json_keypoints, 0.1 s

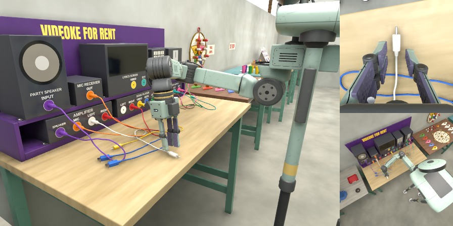R 459 385 44, -16 3 -99, 17 99 0, 30. Base. Camera 102 976 369, 49 -82 -31, -86 -52 1
{"arm": {"points": [477.9, 381.5, 162.4, 454.9, 360.1, 44.0, 463.1, 409.1, 43.9]}, "base": [0.0, 0.0, 0.000]}

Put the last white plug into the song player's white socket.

{"arm": {"points": [478.6, 381.4, 143.1, 456.7, 359.6, 24.5, 464.6, 408.7, 24.4]}}
